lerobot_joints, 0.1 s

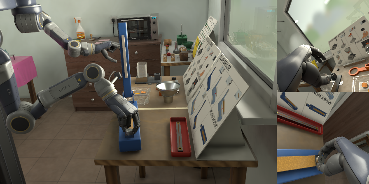R joints -33 14 24 100 -29 -83 37, 492 -190 83, 0 0 -100, 84 -54 -1, 18, tips 15 30 124, 24 63 125, 6 63 125, -10 41 57, -22 41 52. L joints 95 84 -133 121 -46 -53 124, 459 378 220, 68 17 -71, -69 -18 -70, 47, tips 15 -16 124, 23 -77 126, 6 -78 126, -10 -40 66, -22 -39 59. Torso joints 635. Base. Camera 511 -1008 554, 3 93 -37, 100 -6 -7
{"right_j1.pos": -32.5, "right_j2.pos": 13.5, "right_j3.pos": 23.6, "right_j4.pos": 99.8, "right_j5.pos": -28.6, "right_j6.pos": -83.0, "right_j7.pos": 37.2, "right_grip.pos": 19, "right_thumb_x.pos": 15.0, "right_thumb_y.pos": 29.5, "right_thumb_z.pos": 124.2, "right_index_x.pos": 24.3, "right_index_y.pos": 62.8, "right_index_z.pos": 125.0, "right_middle_x.pos": 5.8, "right_middle_y.pos": 62.7, "right_middle_z.pos": 125.1, "right_ring_x.pos": -9.8, "right_ring_y.pos": 40.7, "right_ring_z.pos": 57.3, "right_little_x.pos": -21.7, "right_little_y.pos": 40.6, "right_little_z.pos": 52.2, "left_j1.pos": 95.4, "left_j2.pos": 83.8, "left_j3.pos": -133.0, "left_j4.pos": 120.9, "left_j5.pos": -46.1, "left_j6.pos": -52.9, "left_j7.pos": 124.0, "left_grip.pos": 48, "left_thumb_x.pos": 14.7, "left_thumb_y.pos": -16.1, "left_thumb_z.pos": 124.4, "left_index_x.pos": 23.4, "left_index_y.pos": -77.3, "left_index_z.pos": 125.7, "left_middle_x.pos": 6.1, "left_middle_y.pos": -77.9, "left_middle_z.pos": 125.8, "left_ring_x.pos": -10.2, "left_ring_y.pos": -40.3, "left_ring_z.pos": 66.1, "left_little_x.pos": -21.7, "left_little_y.pos": -38.9, "left_little_z.pos": 59.1, "t1.pos": 635.5, "forward.pos": 0.0, "left.pos": 0.0, "turn_left.pos": 0.0}

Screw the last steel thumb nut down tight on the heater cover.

{"right_j1.pos": -37.6, "right_j2.pos": 22.0, "right_j3.pos": 26.2, "right_j4.pos": 90.3, "right_j5.pos": -44.3, "right_j6.pos": -94.5, "right_j7.pos": 62.1, "right_grip.pos": 4, "right_thumb_x.pos": 16.0, "right_thumb_y.pos": 41.9, "right_thumb_z.pos": 120.4, "right_index_x.pos": 23.2, "right_index_y.pos": 57.5, "right_index_z.pos": 123.2, "right_middle_x.pos": 6.5, "right_middle_y.pos": 57.9, "right_middle_z.pos": 123.0, "right_ring_x.pos": -9.8, "right_ring_y.pos": 41.7, "right_ring_z.pos": 56.5, "right_little_x.pos": -21.3, "right_little_y.pos": 40.6, "right_little_z.pos": 52.0, "left_j1.pos": 95.3, "left_j2.pos": 83.8, "left_j3.pos": -133.0, "left_j4.pos": 120.9, "left_j5.pos": -46.0, "left_j6.pos": -52.9, "left_j7.pos": 123.9, "left_grip.pos": 48, "left_thumb_x.pos": 14.7, "left_thumb_y.pos": -16.1, "left_thumb_z.pos": 124.4, "left_index_x.pos": 23.4, "left_index_y.pos": -77.7, "left_index_z.pos": 125.7, "left_middle_x.pos": 6.1, "left_middle_y.pos": -77.2, "left_middle_z.pos": 125.1, "left_ring_x.pos": -10.2, "left_ring_y.pos": -40.4, "left_ring_z.pos": 66.3, "left_little_x.pos": -21.2, "left_little_y.pos": -39.2, "left_little_z.pos": 59.2, "t1.pos": 635.4, "forward.pos": -0.2, "left.pos": -0.2, "turn_left.pos": 0.0}
